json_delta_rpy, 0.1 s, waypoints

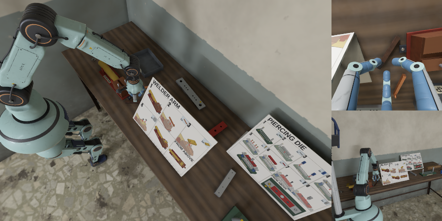R 444 -212 64, -1 1 -100, 56 83 0, 29, tips 0 -22 147, 20 11 146, -20 11 146. Base. Camera 213 -737 930, 32 36 -88, 81 -59 6

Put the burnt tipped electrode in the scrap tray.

{"arm": {"position": {"x": 2.1, "y": 1.5, "z": -28.8}, "rotation": {"roll": -0.2, "pitch": -0.3, "yaw": -0.2}, "grip": 0.23, "thumb": {"thumb_x": 0.0, "thumb_y": -2.0, "thumb_z": 0.0}, "index": {"index_x": 1.0, "index_y": 1.0, "index_z": 0.0}, "middle": {"middle_x": -0.1, "middle_y": 0.1, "middle_z": 0.0}}, "base": {"forward": -0.1, "left": 0.3, "turn_left": 0.0}}
